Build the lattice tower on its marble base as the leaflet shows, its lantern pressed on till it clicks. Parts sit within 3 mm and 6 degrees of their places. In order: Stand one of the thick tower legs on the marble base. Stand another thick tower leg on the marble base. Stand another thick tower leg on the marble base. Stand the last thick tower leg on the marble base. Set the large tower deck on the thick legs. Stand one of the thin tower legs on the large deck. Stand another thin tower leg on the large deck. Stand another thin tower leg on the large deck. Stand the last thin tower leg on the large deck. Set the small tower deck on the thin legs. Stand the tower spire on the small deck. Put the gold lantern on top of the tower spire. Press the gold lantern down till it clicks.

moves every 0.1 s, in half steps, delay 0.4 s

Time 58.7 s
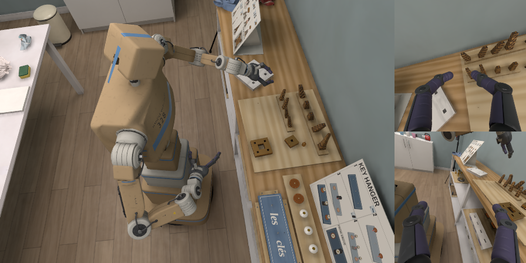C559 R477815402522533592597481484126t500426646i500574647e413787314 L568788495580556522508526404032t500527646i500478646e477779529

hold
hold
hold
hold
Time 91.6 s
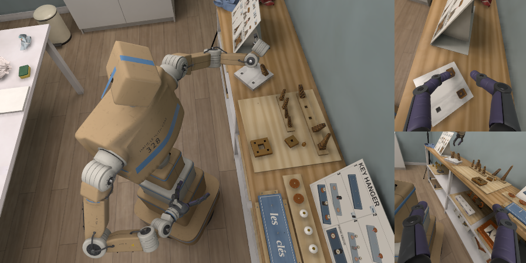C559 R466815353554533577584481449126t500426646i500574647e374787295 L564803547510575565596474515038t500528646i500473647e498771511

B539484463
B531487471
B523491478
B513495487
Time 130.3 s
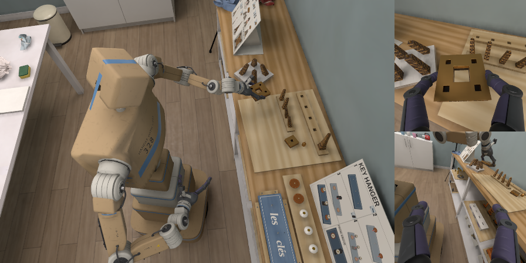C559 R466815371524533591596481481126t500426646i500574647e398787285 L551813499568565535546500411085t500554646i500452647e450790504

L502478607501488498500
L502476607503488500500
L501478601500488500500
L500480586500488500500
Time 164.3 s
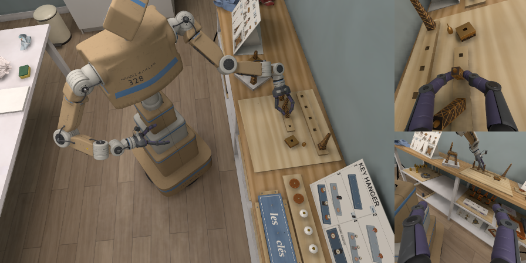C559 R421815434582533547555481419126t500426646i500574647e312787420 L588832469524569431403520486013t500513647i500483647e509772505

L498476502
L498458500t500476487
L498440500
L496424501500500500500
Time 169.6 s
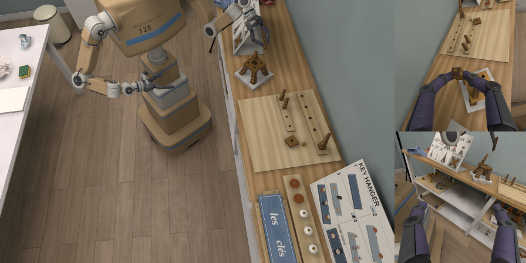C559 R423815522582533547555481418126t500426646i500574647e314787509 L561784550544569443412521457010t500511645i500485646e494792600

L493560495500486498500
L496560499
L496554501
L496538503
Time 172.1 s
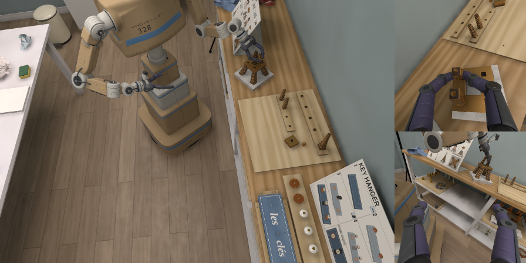C559 R423815522582533547555481418126t500426646i500574647e315787509 L559809547560568457426526438010t500511645i500485646e480801610

L498496502500500500500t500501500i500499500
Lt500503500i500497500
Lt500504500i500495500
Lt500510500i500493500
L498494502
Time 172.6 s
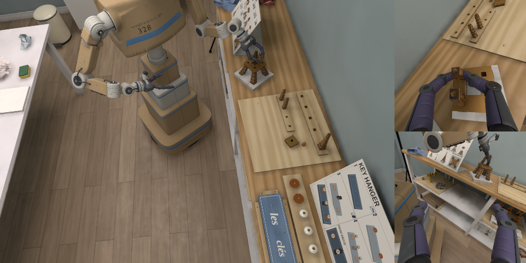C559 R423815522582533547555481418126t500426646i500574647e315787509 L559809547559568457426526438012t500512646i500484646e481801610

L489476510t500505500i500499500
L478456517
L467436525
L459426528
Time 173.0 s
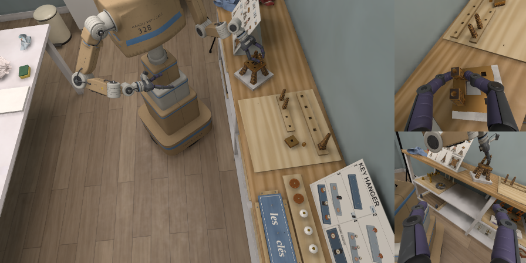C559 R423815522582533547555481418126t500426646i500574647e314787509 L559809547559568457426526438025t500520646i500478646e481801610

L467426525
L478434517
L489458506
hold
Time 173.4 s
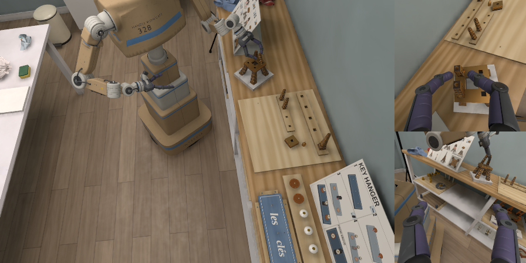C559 R423815522582533547555481418126t500426646i500574647e314787509 L554799550560567457426526438028t500523646i500478646e499795625

L498494502
hold
hold
B502497501
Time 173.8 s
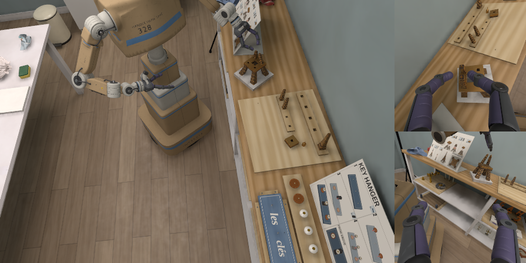C559 R423815522582533547555481418126t500426646i500574647e315787509 L550789553560567457426526438028t500522646i500478646e507789628

B507492503
B513485505
B518479507
B523473509
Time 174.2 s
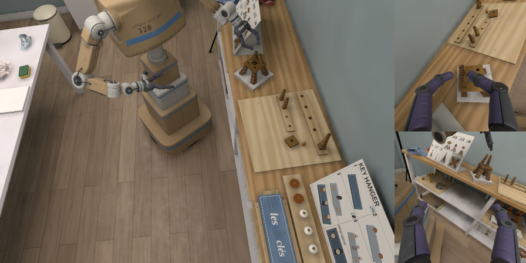C559 R423815522582533547555481418126t500426646i500574647e314787508 L550788553559568457426526438028t500522646i500478646e507789627

B527468511
B532463512
B536458514
B539455515
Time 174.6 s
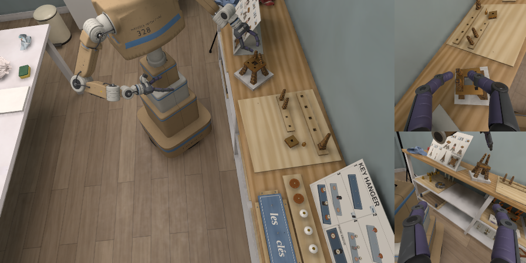C559 R422815513581533548556481419126t500426646i500574647e314787495 L549789547560568457427525437028t500522646i500478646e504789618

B543450517
B546447518
B547446518
B547446518
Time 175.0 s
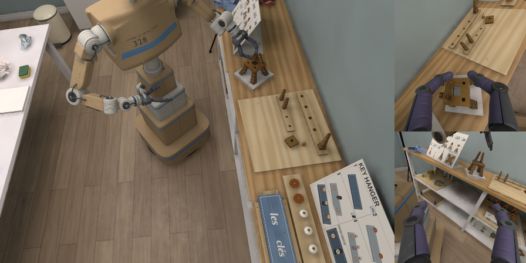C559 R420815493579533551559481421126t500426646i500574647e313787470 L546789531562568460429525434028t500522646i500478646e498789600

B547445519
B547445519
B548445519
B545448517
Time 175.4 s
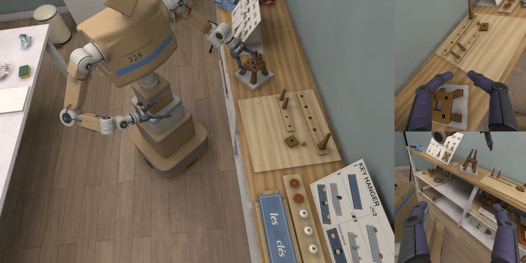C559 R419815465576533556563481425126t500426646i500574647e313787436 L543789510564568463433526431028t500522646i500478646e491789576

B544449517
B541453516
B538456515
B534461513
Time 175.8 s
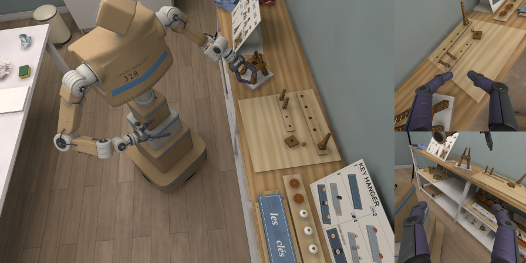C559 R420815437573533560567481428126t500426646i500574647e315787402 L540788488566568467437526427028t500522646i500478646e485789551

B529466511
B526470510
B521476508
B515482506
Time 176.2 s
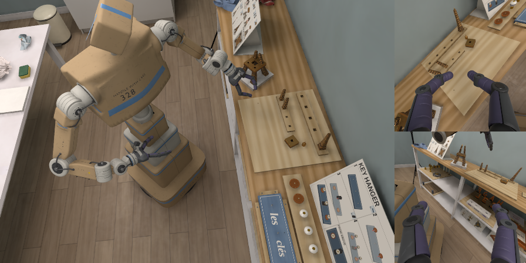C559 R421815412570533563570481431126t500426646i500574647e319787375 L539788469567568470440526424028t500522646i500478646e482789531

B510488504
B505494502
hold
hold
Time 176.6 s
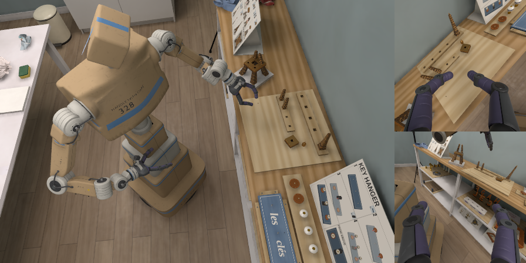C559 R423815398569533565572481433126t500426646i500574647e321787359 L540788458568568472442526423028t500522646i500478646e480789520

hold
hold
L514506518496490502500
L530514537490482501500
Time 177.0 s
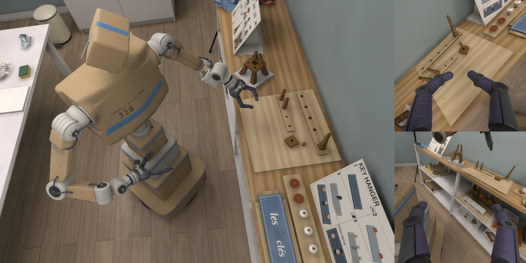C559 R423815395568533565572481434126t500426646i500574647e321787357 L539788456568568472443526422028t500522646i500478646e480789518

L543520553486474503500
L550524561484468502500
L556526564482466502500
L556526564482466502500
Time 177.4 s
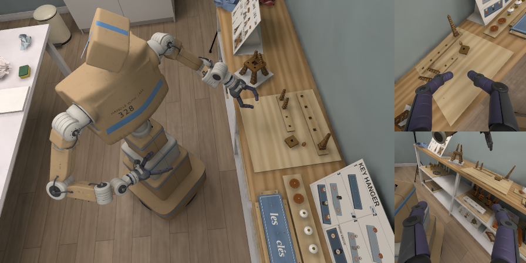C559 R423815395568533565572481434126t500426646i500574647e321787357 L542790458569568474446524419028t500522646i500478646e478791518

L556526566484466502500
L557526568484464502500
L557528568484464502500
L556526566484464502500
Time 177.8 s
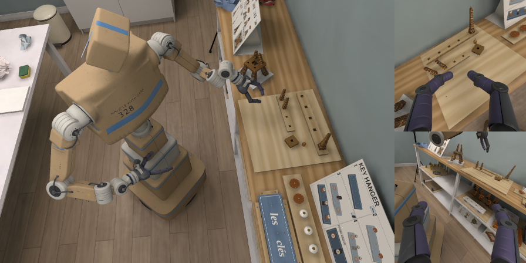C559 R423815395568533565572481434126t500426646i500574647e321787357 L552795470572566480464511407028t500522646i500478646e471796511

L554526564484466502500
L556526564484466502500
L549524555486470503500
L538518546488474501500
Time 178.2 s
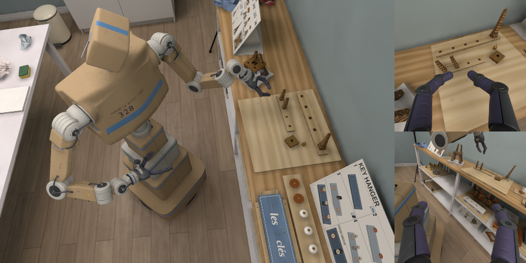C559 R423815395568533565572481434126t500426646i500574647e321787357 L564801484574567489487498401028t500522646i500478646e469796495

L519508528
L507500511
hold
hold
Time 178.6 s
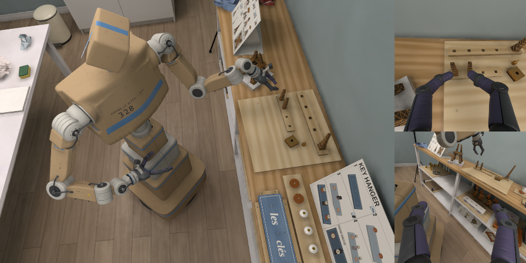C559 R424815395568533565572481434126t500426646i500574647e321787357 L575807497573568498509487401028t500522646i500478646e474791486

L498496502500498500500
hold
L502512502
L506538503
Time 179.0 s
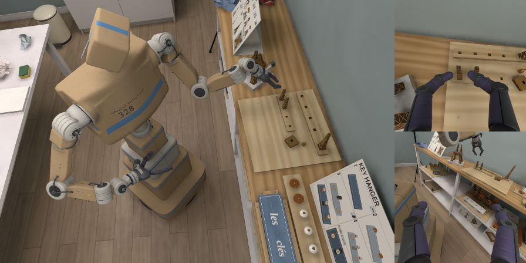C559 R423815395568533565572481434126t500426646i500574647e321787357 L577808499574568500514485402028t500522646i500478646e475791486

L514562499
L520572498
L526572497
L527564495
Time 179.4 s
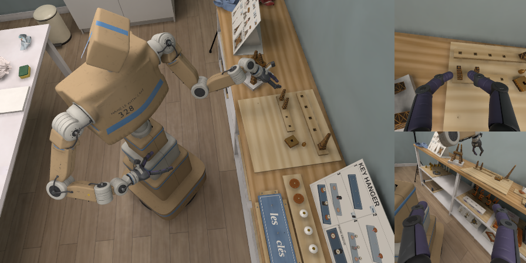C559 R423815395568533565572481434126t500426646i500574647e321787357 L578810499574568500514485402028t500522646i500478646e474790484

L524548496
L518534498
L510518499
L504506500
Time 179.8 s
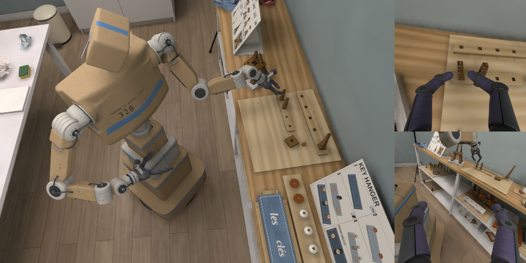C559 R423815395568533565572481434126t500426646i500574647e321787357 L583826499573568500515485402028t500522646i500478646e475789483

L500498502
hold
hold
hold
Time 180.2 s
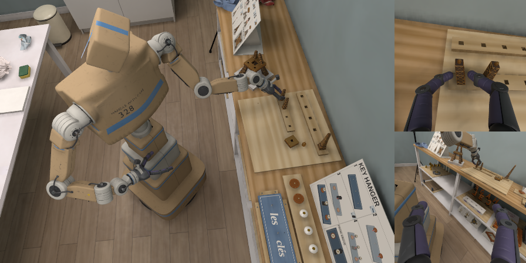C559 R423815395568533565572481434126t500426646i500574647e321787357 L586833498573568500514485402028t500522646i500478646e477788484

Lt500496500i500504500
hold
Lt500496500
Lt500496500i500504500
Lt500496500i500504500
Lt500496500
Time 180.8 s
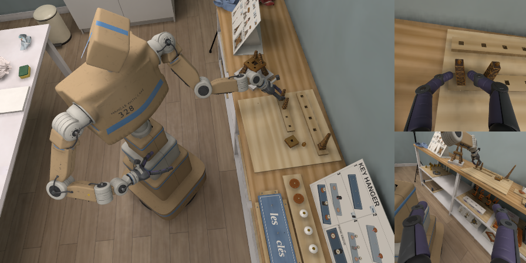C559 R423815395568533565572481434126t500426646i500574647e321787357 L586833498574568500514485402024t500521646i500480646e477788484

Lt500496500i500504500
Lt500496498i500506498
Lt500487494i500521491
Lt500478488i500533481
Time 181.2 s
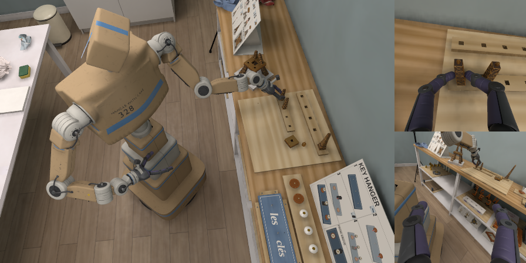C559 R423815395568533565572481434126t500426646i500574647e321787357 L586832498574568500514485402015t500516646i500484646e477788484

L498496500t500476487i500535479
L498486500t500475487i500535479
L498472500t500476487
L498454502e502498500
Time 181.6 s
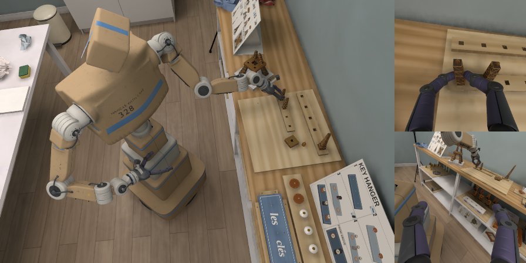C559 R423815395568533565572481434126t500426646i500574647e321787357 L586833498574568500514485402011t500514645i500486646e477788484

L498442502e506496501
L498430502e510492501
L500416500
L500408502
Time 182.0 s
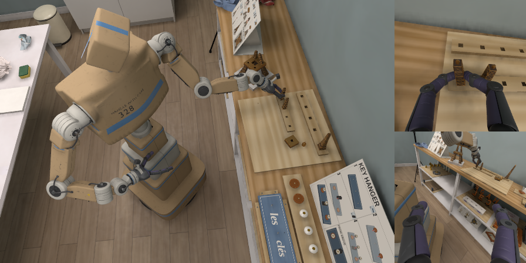C559 R423815395568533565572481434126t500426646i500574647e321787357 L586827498574567500514485402010t500513645i500486646e477788483

L498410502
L498418502
L500434500
L500460502
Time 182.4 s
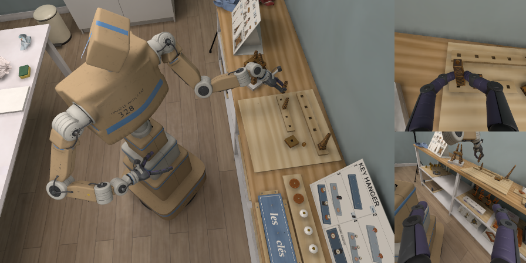C559 R423815395568533565572481434126t500426646i500574647e321787357 L586811498574567500514485402010t500513645i500486646e480786484

L498484502
hold
hold
B501499501
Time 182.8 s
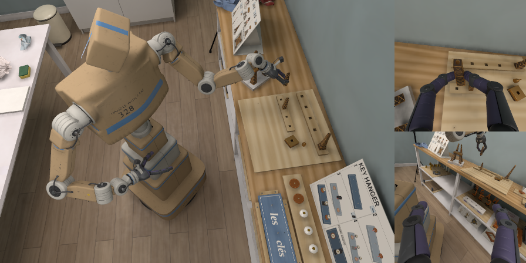C559 R423815395568533565572481434126t500426646i500574647e321787357 L586798498574568500514485402010t500513645i500486646e485783488

B504495507
B511487520
B519478534
B527470547
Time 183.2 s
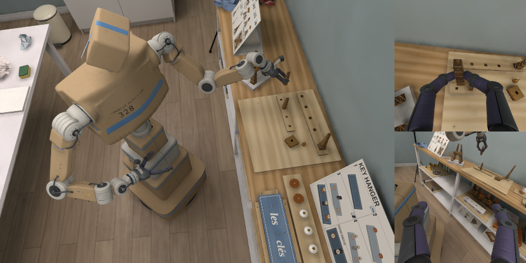C559 R424815395568533565572481434126t500426646i500574647e321787356 L586798498574568500515485402010t500513645i500486646e485783488

B533464558
B539458567
B542455572
B545453577
